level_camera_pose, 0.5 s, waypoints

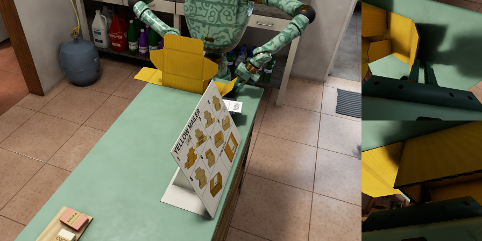R -67 927 1436, -15 90 -40, 94 1 -35, 3. L 282 913 1319, -49 87 -5, 83 45 -31, 13. Base. Camera 950, 1 65 76, 100 -1 0
R483732609485590460594501465003 L571728580451587495583545469013 B500500500

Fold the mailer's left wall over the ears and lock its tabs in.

R485732609486590459595500467000 L559722584436577501574561472050
